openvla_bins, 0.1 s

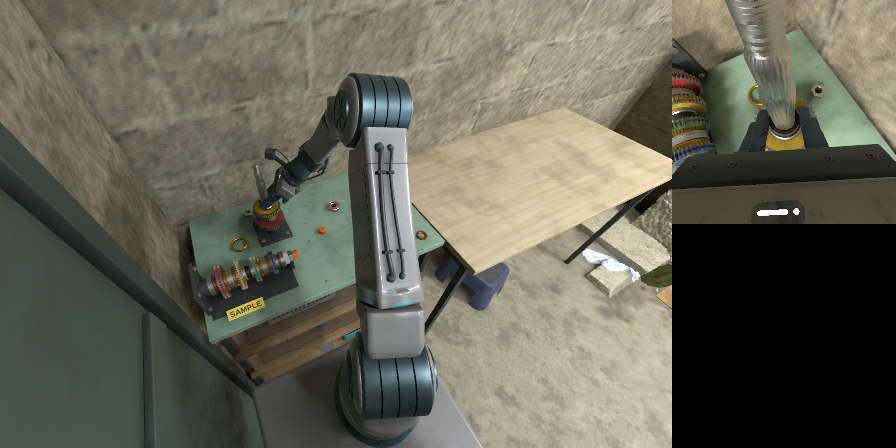R -216 -73 860, -71 48 52, -3 -75 66, 36. Camera 747, 0 -66 -75

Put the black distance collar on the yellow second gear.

128 128 128 128 128 128 177
